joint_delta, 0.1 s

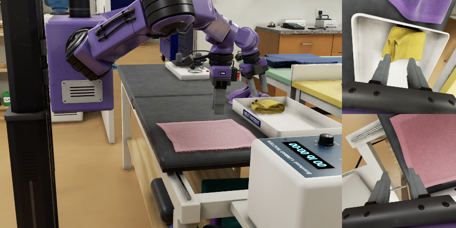R joints 137 54 48 123 -42 -90 96, 417 -211 138, 0 0 -100, 22 97 0, 39. L joints 115 5 26 53 -20 -59 -51, 715 163 91, 31 0 -95, 95 0 31, 36. Torso joints 598. Base. Camera 38 -1263 439, 22 94 -28, 98 -22 1

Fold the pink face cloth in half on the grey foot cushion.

R434493553460487480289500 L584471483612509506664500
